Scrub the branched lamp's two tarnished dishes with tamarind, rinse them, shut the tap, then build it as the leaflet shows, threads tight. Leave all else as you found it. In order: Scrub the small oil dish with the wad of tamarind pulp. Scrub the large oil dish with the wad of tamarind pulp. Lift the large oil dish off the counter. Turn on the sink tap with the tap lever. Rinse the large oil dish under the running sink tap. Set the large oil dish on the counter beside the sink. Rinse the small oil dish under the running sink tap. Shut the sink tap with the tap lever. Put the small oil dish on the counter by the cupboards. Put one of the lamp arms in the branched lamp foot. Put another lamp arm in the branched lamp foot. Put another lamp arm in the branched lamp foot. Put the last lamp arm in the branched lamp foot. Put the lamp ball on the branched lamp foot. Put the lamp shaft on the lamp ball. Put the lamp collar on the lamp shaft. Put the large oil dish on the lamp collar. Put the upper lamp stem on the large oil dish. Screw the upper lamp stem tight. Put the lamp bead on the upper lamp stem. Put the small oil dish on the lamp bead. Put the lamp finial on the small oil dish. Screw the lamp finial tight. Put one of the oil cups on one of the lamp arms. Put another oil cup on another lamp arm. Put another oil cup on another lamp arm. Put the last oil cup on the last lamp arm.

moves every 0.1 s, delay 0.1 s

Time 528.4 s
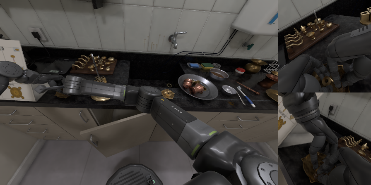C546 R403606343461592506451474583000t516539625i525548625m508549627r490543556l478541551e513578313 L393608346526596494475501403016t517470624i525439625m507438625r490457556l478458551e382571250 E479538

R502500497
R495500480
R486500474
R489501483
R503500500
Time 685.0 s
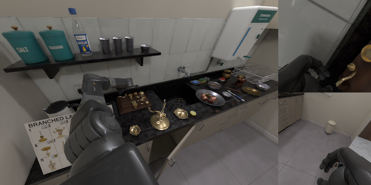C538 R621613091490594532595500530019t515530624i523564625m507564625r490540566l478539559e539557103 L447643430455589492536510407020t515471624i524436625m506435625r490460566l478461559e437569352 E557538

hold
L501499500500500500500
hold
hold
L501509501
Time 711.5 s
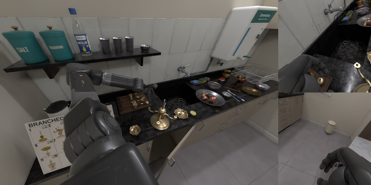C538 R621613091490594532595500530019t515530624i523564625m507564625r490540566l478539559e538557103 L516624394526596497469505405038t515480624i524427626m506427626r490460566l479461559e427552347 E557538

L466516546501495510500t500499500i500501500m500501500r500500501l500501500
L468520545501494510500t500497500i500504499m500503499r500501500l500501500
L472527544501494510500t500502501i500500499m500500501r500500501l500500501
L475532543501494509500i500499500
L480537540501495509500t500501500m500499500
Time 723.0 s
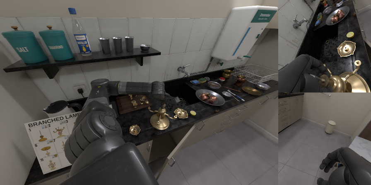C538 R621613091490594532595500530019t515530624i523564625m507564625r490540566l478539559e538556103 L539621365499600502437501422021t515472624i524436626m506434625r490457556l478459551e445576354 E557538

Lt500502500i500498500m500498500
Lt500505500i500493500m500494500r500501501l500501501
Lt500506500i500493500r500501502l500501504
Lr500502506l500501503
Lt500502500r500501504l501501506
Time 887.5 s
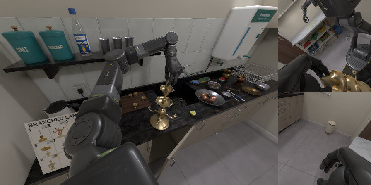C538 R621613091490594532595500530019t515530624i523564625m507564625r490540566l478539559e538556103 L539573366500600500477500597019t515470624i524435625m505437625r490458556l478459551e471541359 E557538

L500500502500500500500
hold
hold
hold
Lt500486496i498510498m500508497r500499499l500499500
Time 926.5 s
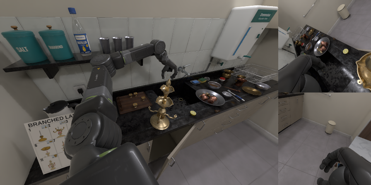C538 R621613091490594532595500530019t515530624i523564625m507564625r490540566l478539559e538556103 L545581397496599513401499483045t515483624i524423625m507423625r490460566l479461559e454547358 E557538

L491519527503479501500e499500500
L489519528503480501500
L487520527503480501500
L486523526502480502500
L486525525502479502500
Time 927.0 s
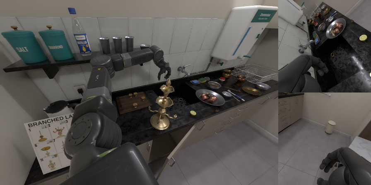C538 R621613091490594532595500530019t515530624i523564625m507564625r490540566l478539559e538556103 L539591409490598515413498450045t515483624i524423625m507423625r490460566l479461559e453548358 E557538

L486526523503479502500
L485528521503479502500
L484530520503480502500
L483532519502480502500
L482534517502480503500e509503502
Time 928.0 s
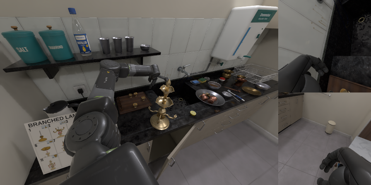C538 R621613091490594532595500530019t515530624i523564625m507564625r490540566l478539559e538556103 L521623425473596508466498406045t515483624i524423625m507423625r490460566l479461559e461555359 E557538

L479543509501480503500
L479543509501479503500e523516501
L480543509501480503500e528518501
L483537508501483503500e525517499
L487529507501487503500
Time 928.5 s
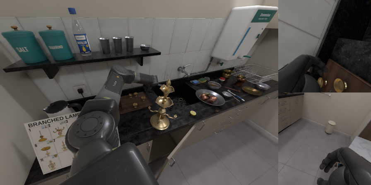C538 R621613091490594532595500530019t515530624i523564625m507564625r490540566l478539559e538556103 L510644429467594499500499400045t515483624i524423625m507423625r490460566l479461559e473563360 E557538

L492517504501492502500
hold
hold
hold
hold
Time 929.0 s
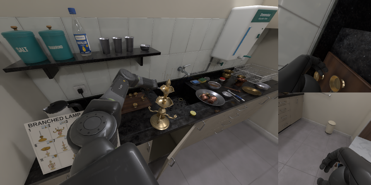C538 R621613091490594532595500530019t515530624i523564625m507564625r490540566l478539559e538556103 L507650430465594497509500400045t515483624i524423625m507423625r490460566l479461559e476566360 E557538

L500509500499500499500
L499517498
L499522498
L500519500
L501513501
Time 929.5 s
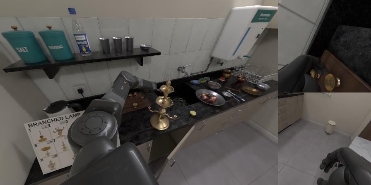C538 R621613091490594532595500530019t515530624i523564625m507564625r490540566l478539559e538556103 L507657429466594496509499400045t515483624i524423625m507423625r490460566l479461559e477570359 E557538

hold
hold
Lt500498500i500502500m500502500
Lt500495500i500504500m500504500
Li500504500m500504500
Li500504500m500504500
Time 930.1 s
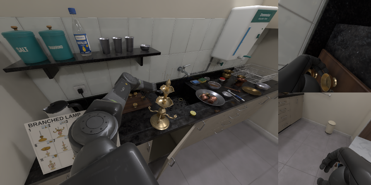C538 R621613091490594532595500530019t515530624i523564625m507564625r490540566l478539559e538556103 L507658429466594496509499400039t515480624i524426625m507426625r490460566l479461559e478571359 E557538

Lt500502500i500504500m500504500
Li500504500m500499500
Li500504500
Li500504500
Lt500498500i499500500m500502500
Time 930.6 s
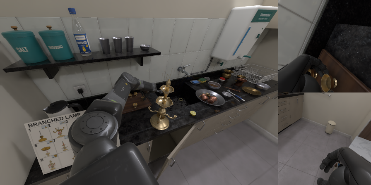C538 R621613091490594532595500530019t515530624i523564625m507564625r490540566l478539559e538556103 L507658429466594496509499400039t515482624i524431625m507426625r490460566l479461559e478571359 E557538

Lt500493500i499501500m499505500r500500498l500499499
Lt500490499i499502499m499505499r500500497l501500497
Lt500492499
Lt500492499i500506499m500505499r500500497l501500497
Lr500500497
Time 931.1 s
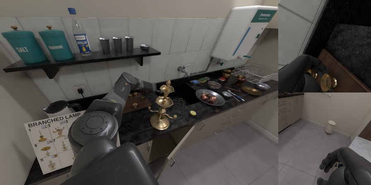C538 R621613091490594532595500530019t515530624i523564625m507564625r490540566l478539559e538556103 L507658429466594496509499400035t515480624i524430625m506429625r490460563l480461556e478571359 E557538

Ll500500498
Lr500500497l500500498
hold
L500500500t501491499i499504499m500503499r500499497l500499498
hold
hold
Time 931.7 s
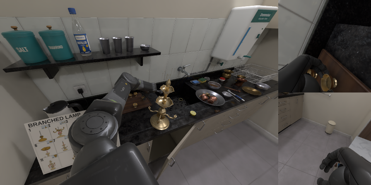C538 R621613091490594532595500530019t515530624i523564625m507564625r490540566l478539559e538556103 L507658429466594496509499400035t515480624i524431625m506429625r490459558l479460553e478571359 E557538

L500501501r499499498l500499499
hold
hold
Lr500498499l500499499
L500494500
L501482500
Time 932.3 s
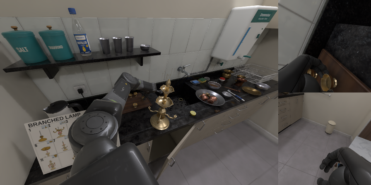C538 R621613091490594532595500530019t515530624i523564625m507564625r490540566l478539559e538556103 L507658429466594496509499400035t515480624i524431625m506429625r490457556l478459551e477571359 E557538

L507468498499502500500
L516459494498505500500e490475503
L524454489498508500500
L529454485497510501500
L531454484496510501500
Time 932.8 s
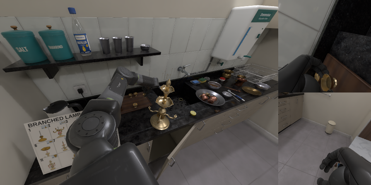C538 R621613091490594532595500530019t515530624i523564625m507564625r490540566l478539559e538556103 L513641426466594497502498400035t515480624i524431625m506429625r490457556l478458551e472560360 E557538

L533453484496511501500
L532453485496511501500
L532453485497511501500e508478499
L533455483497511501500e509479498
L534457480497512501500e511481498
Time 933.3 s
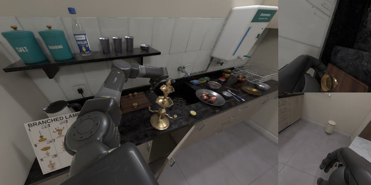C538 R621613091490594532595500530019t515530624i523564625m507564625r490540566l478539559e538556103 L529618418464593498484492402035t515480624i524431625m506429625r490457556l478458551e474550360 E557538

L535461475497513501500e512484498
L536465471499514501500
L537470466500515500500
L537475462500516499500
L535482459501516499500
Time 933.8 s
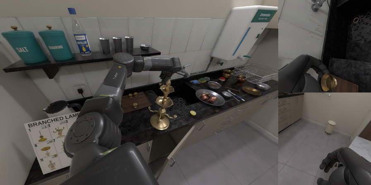C538 R621613091490594532595500530019t515530624i523564625m507564625r490540566l478539559e538556103 L546601405464593505461490408035t515480624i524431625m506429625r490457556l478458551e479544359 E557538

L535488456502517499500e510491497
L532496454502517498500e509491497
L528503453501519498500
L521511454501520498500
L514519457501520498500
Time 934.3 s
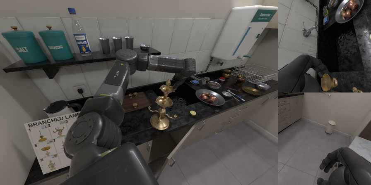C538 R621613091490594532595500530019t515530624i523564625m507564625r490540566l478539559e538556103 L562597383469593519436494424035t515480624i524431625m506429625r490457556l478458551e482541358 E557538

L507527459501520497500
L501534462500520497500
L497539464500520498500e491512503
L494542466500519498500
L494538469500517498500
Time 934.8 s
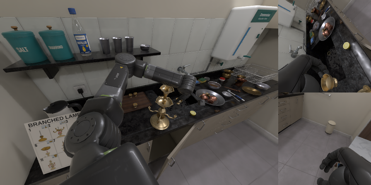C538 R621613091490594532595500530019t515530624i523564625m507564625r490540566l478539559e538556103 L565612364481594529414498449035t515480624i524431625m506429625r490457556l478458551e479547359 E557538

L494531476500514499500
L497519486500509499500
L498509494
L500502500
L500500502499500500500
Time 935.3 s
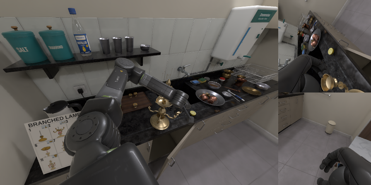C538 R621613091490594532595500530019t515530624i523564625m507564625r490540566l478539559e538556103 L563623355488594532407500464035t515480624i524431625m506429625r490457556l478458551e477552360 E557538

hold
hold
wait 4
L501500502
hold
hold
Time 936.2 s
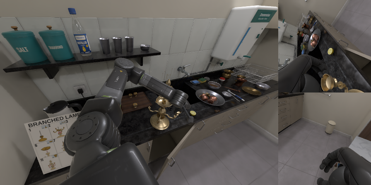C538 R621613091490594532595500530019t515530624i523564625m507564625r490540566l478539559e538556103 L563623355488594532407500464035t515480624i524431625m506429625r490457556l478458551e477552360 E557538

hold
L499501501
L497502501500500501500
L496503501
L496504500500500501500
L497505500500500501500
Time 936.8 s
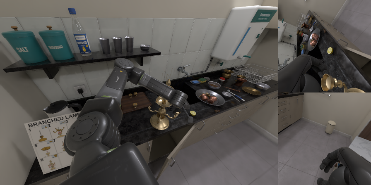C538 R621613091490594532595500530019t515530624i523564625m507564625r490540566l478539559e538556103 L562624355487594532407499464035t515480624i524431625m506429625r490457556l478458551e476552360 E557538

L498505501
L500505502
L500505502
L500506501t500491498
L500506501
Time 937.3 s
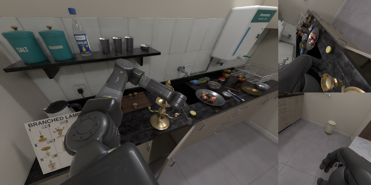C538 R621613091490594532595500530019t515530624i523564625m507564625r490540566l478539559e538556103 L561627355486594532407499464035t515480624i524431625m506429625r490457556l478458551e476553360 E557538

L500506501
L501505501
hold
L500502501
L500501502
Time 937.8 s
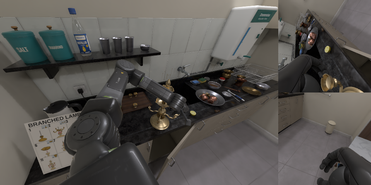C538 R621613091490594532595500530019t515530624i523564625m507564625r490540566l478539559e538556103 L561629355486594532407499464034t514480624i524431625m506429625r490457556l478458551e477554360 E557538

hold
hold
Lt500495499i500503499m500502499
Lt500499500i500501500m500501500
Lt500501500i500499500m500499500
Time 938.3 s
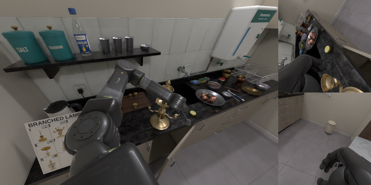C538 R621613091490594532595500530019t515530624i523564625m507564625r490540566l478539559e538556103 L561629355486594532407499464035t514480624i524431625m506429625r490457556l478458551e477554360 E557538

Lt500501500i500498500m500498500
Lt500502500i500497500m500497500
Lt500502500i500497500m500497500
Lt500503500i500496500m500496500
Li500495500r500501502l500501501
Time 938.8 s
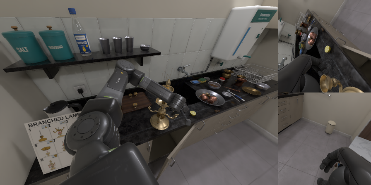C538 R621613091490594532595500530019t515530624i523564625m507564625r490540566l478539559e538556103 L561629355486594532407499464042t514483624i524427625m506425625r490457556l478458551e477554360 E557538

Lt501501500r500504504l501503503
Lt501500500m500499500r500501505l500501504
Lr500501503l500501503
Lr500499504l500499504
Ll501501504
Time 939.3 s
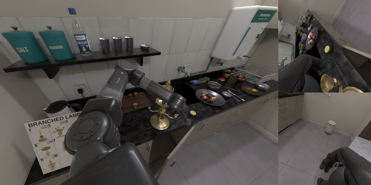C538 R621613091490594532595500530019t515530624i523564625m507564625r490540566l478539559e538556103 L561629355486594532407499464046t515484624i524423625m506423625r490459561l478460555e477554360 E557538

Lr500499503l501501504
Lr500500502
hold
L499491500r500501501
L498479499500499500500r500501501e498488499
L491472490499495501500
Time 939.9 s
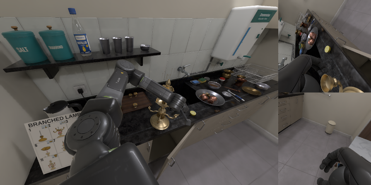C538 R621613091490594532595500530019t515530624i523564625m507564625r490540566l478539559e538556103 L561627355486594532407499464046t515484624i524423625m506423625r490459565l479461559e476553360 E557538

L480475478497490503500
L470482467496485504500r500500501
L465486463496482505500
L461490465495481505500e504492499
L460493472495480505500e502493499
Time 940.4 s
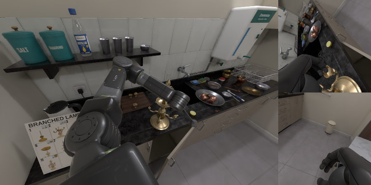C538 R621614091490594532595500530019t515530624i523564625m507564625r490540566l478539559e538556103 L549617341476594523416492446046t515484624i524423625m506423625r490460566l479461559e476549360 E557538

L458498482494480504500e491498500
L457502492494480503500e482503500
L454508503494480503500
L454512513494480503500
L453516521494480502500
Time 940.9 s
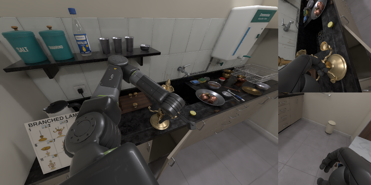C538 R621613091490594532595500530019t515530624i523564625m507564625r490540566l478539559e538556104 L528617334467594505438483423046t515484624i524423625m506423625r490460566l479461559e464550360 E557538

L454518526494480500500
L455519532496480499500
L458520537497480497500
L463521543499482496500
L468521547500483495500
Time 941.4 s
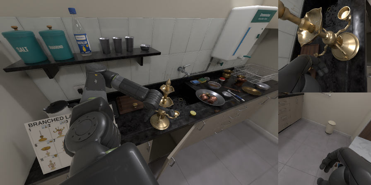C538 R621613091490594532595500530019t515530624i523564625m507564625r490540566l478539559e538556103 L506626347471595487467477409046t515484624i524423625m506423625r490460566l479461559e435558352 E557538

L475521551502486494500
L480521553504487493500
L484520554506488492500
L486520554507488493500
L487520555507489493500
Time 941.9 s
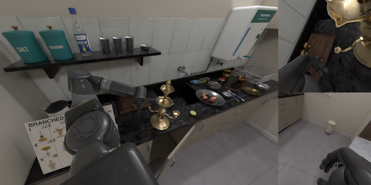C538 R621613091490594532595500530019t515530624i523564625m507564625r490540566l478539559e539556103 L495636371485598486487484402046t515484624i524423625m506423625r490460566l479461559e425560345 E557538

L487521555507489493500
L487520554507489493500
L488519553508489494500
L491516545507490495500
L494513534506493496500
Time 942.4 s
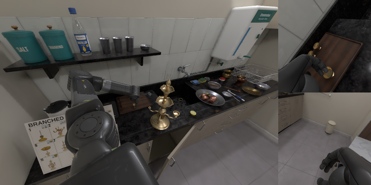C538 R621613091490594532595500530019t515530624i523564625m507564625r490540566l478539559e539556103 L489646398497600496504496400046t515484624i524423625m506423625r490460566l479461559e428560347 E557538

L497508521503496497500
L499503510502498499500
hold
hold
hold
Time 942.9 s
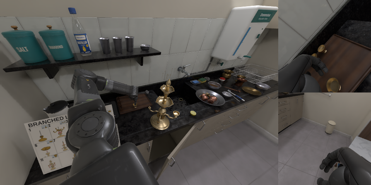C538 R621613091490594532595500530019t515530624i523564625m507564625r490540566l478539559e538556103 L487649405500600500510500400046t515484624i524423625m506423625r490460566l479461559e430560349 E557538

hold
hold
L502501500
hold
hold
hold
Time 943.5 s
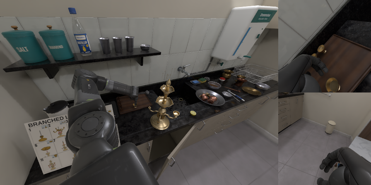C538 R621613091490594532595500530019t515530624i523564625m507564625r490540566l478539559e538556103 L487649405500600500510500400046t515484624i524423625m506423625r490460566l479461559e430560349 E557538

L499508499
L498516498499500499500
L498522498
L499520500
L501513501
L501505501
